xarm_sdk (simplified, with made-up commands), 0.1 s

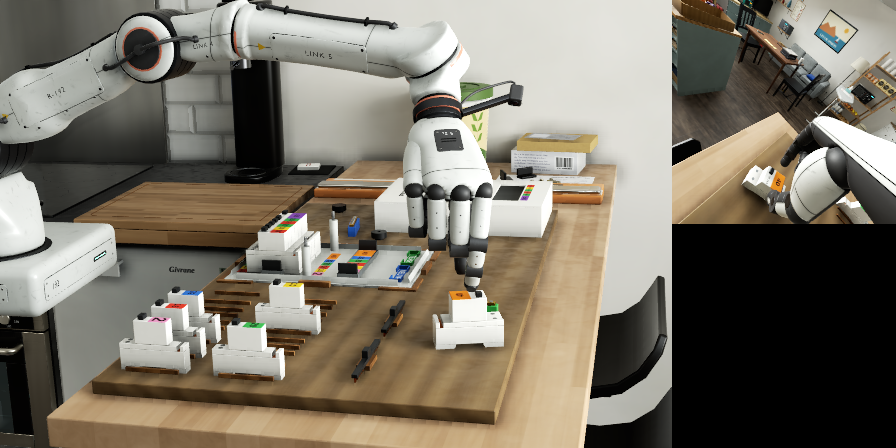R 854 -196 120, 1 0 -100, 29 -96 1, 27, tips 21 33 177, 21 101 178, 9 62 105, -14 57 94, -30 56 84. Base. Camera 1034 -1577 544, -24 94 -25, 97 24 -4
arm.set_servo_cartesian([854.5, -196.2, 119.9, 179.6, -0.5, 16.9])
arm.set_gripper_position(169)
arm.move_thumb(21.5, 32.8, 176.5)
arm.move_index(21.2, 100.8, 178.3)
arm.move_middle(9.2, 61.5, 105.0)
arm.move_ring(-14.5, 57.1, 94.1)
arm.move_little(-30.3, 55.7, 84.3)
base.move(0.0, 0.0, 0.0)

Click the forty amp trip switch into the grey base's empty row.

arm.set_servo_cartesian([854.7, -197.8, 110.0, 179.7, -0.5, 16.9])
arm.set_gripper_position(170)
arm.move_thumb(21.2, 32.1, 176.8)
arm.move_index(21.0, 100.1, 178.3)
arm.move_middle(8.8, 62.5, 104.7)
arm.move_ring(-14.6, 57.2, 94.3)
arm.move_little(-30.1, 55.6, 83.6)
base.move(-0.1, 0.0, 0.0)
